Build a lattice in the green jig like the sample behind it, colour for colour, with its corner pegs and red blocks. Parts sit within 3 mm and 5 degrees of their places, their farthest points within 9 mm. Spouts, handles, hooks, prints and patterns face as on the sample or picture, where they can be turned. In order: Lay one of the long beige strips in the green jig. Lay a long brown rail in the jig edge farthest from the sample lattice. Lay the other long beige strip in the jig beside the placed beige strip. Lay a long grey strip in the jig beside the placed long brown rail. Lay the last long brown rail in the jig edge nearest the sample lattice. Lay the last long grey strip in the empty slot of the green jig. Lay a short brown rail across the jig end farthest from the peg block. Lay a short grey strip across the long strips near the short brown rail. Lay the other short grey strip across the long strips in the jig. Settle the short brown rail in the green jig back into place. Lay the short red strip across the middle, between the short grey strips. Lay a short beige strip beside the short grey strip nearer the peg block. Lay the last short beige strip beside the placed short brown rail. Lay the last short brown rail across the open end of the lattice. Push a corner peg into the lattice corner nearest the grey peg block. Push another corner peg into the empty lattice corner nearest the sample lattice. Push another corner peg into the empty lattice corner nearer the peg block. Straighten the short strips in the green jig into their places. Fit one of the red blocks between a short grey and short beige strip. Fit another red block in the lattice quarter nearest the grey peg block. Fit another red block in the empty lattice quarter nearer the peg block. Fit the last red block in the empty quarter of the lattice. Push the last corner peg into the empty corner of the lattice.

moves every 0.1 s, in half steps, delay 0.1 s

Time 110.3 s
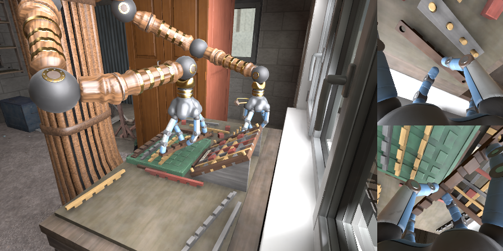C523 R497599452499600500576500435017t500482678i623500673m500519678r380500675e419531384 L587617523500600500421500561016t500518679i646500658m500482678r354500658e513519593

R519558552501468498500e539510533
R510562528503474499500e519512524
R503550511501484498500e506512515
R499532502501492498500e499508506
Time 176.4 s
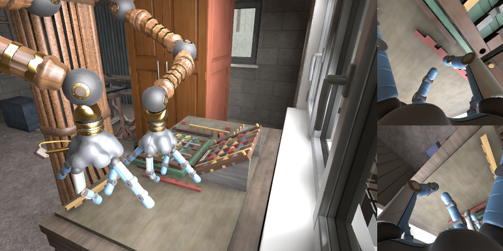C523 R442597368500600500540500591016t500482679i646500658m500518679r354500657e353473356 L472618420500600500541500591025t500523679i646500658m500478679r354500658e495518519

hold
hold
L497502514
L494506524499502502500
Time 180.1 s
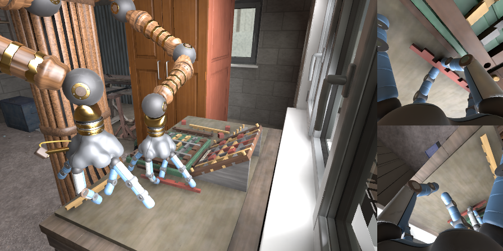C523 R442597368500600500540500591016t500482679i646500658m500518679r354500657e353473356 L471625424500600500541500591013t500517678i631500668m500484678r361500663e494523522

Li506500495r501500501
Li507500494r504500503
Li506500496
hold
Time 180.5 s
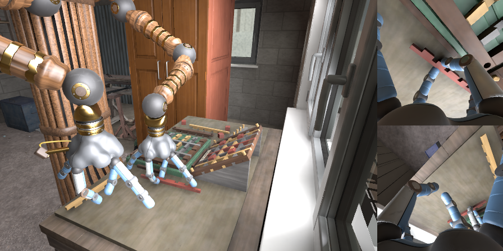C523 R442597368500600500540500591016t500482679i646500658m500518679r354500657e353473356 L471625424500600500541500591013t500517678i638500662m500484678r360500663e494523522

hold
hold
Rt500498500m500502500 L499488502e500488491
L497478501
L497472501
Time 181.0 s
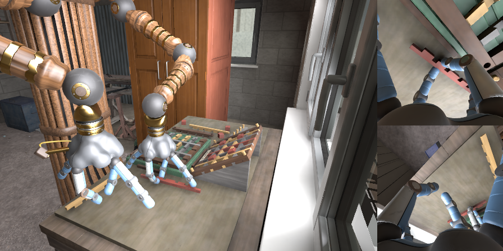C523 R442597368500600500540500591016t500482679i646500658m500518679r354500657e353473356 L471624424500600500541500591013t500517678i641500661m500484678r361500663e495522522

R500496504501500498500 L497472501
R508490511506500497500 L500470500
R517484519515500494500 L497472501
R528476527522498489500 L499472502495498502500
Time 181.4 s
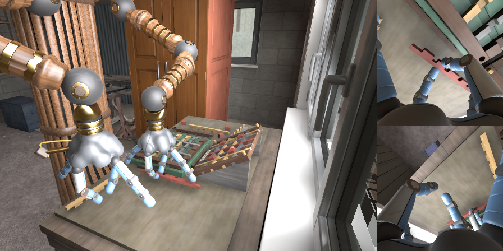C523 R443596369501600502540498591019t500480679i646500658m500520679r354500657e352473356 L470618424500600500541500591013t500517678i641500661m500484678r361500663e496519522

R535468535528496486500 L498472504487498507500
R540464540533496486500 L497472505478498511500
R542464539533496486500 L499472506473496512500e531516568
R541466541533498486500e500542504 L501472507470496513500e527520575
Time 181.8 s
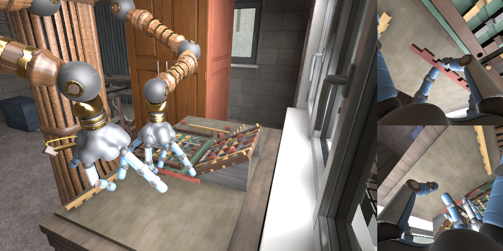C523 R450590376509597522537476590020t500480679i646500658m500520679r354500657e349477356 L470612424496599490540511591013t500517678i641500661m500484678r361500663e501520529

R540468540535498487500e502548505 L499474506467498514500e520530580
R540468538536496485500e505556507 L498474504467498514500e511534579
R542468539534496484500 L497474505467496514500e505538578
R540472543533498486500 L497472505467496514500
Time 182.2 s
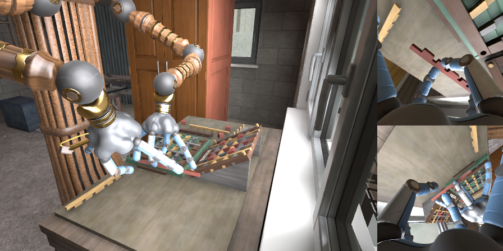C523 R461582386518585549530448580020t500480679i646500658m500520679r354500657e350489358 L470606423486592464535539585013t500517678i641500661m500484678r361500663e506527551

R540480547532498488500 L499474506467496514500
R539492549523498492500 L500474504467496514500
R536508554515498494500e534540505 L497476505468498512500
R529526555 L497476505475498509500
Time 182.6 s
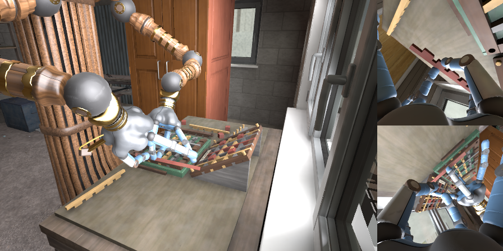C523 R469578395523573564525432569020t500480679i646500658m500520679r354500657e353499360 L469600423479581445528559576013t500517678i641500661m500484678r361500663e504535564

R519538549 L498478504480498507500
R511534538 L496486503
R506524526
R504510514 L499498502
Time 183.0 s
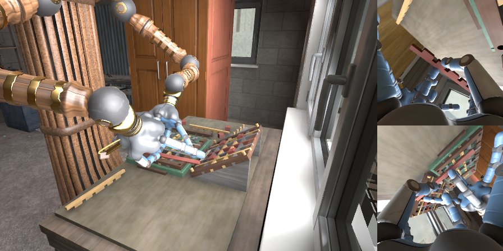C523 R475586406524571567524429567020t500480679i646500658m500520679r354500657e358506361 L469596423476571434524571567013t500517678i641500661m500484678r361500663e501540573

hold
R498498504
hold
R498500504
R501506510502500501500e514502499
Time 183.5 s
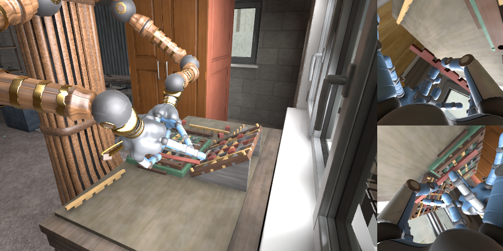C523 R475587407524571566524429567020t500480679i646500658m500520679r354500657e358507361 L469596423476571434524570567013t500517678i641500661m500484678r361500663e501540573

R506514517501500503500
R509520521501500503500
R509522521503500504500
R508522523
